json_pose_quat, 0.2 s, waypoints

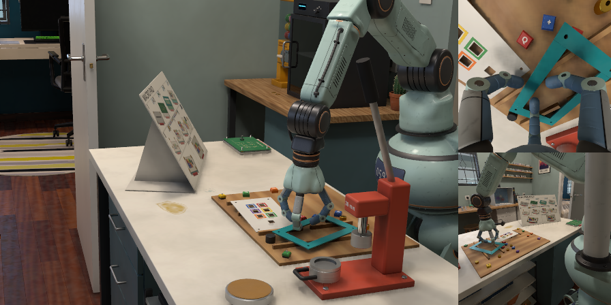R 456 265 25, -1 -5 -100, -39 92 -5, 39, tips 0 -27 133, 24 14 133, -23 13 133. Base. Camera 1094 1587 590, -32 -91 -26, -95 32 2
{"arm": {"position": [0.456, 0.265, 0.025], "rotation": [0.008, 0.199, -0.980, 0.025], "gripper": 0.039, "thumb": [0.000, -0.027, 0.133], "index": [0.024, 0.014, 0.133], "middle": [-0.023, 0.013, 0.133]}, "base": [0.000, 0.000, 0.000]}

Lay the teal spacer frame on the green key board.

{"arm": {"position": [0.455, 0.264, 0.019], "rotation": [0.006, 0.200, -0.980, 0.025], "thumb": [0.000, -0.028, 0.133], "index": [0.024, 0.014, 0.132], "middle": [-0.024, 0.013, 0.132]}}
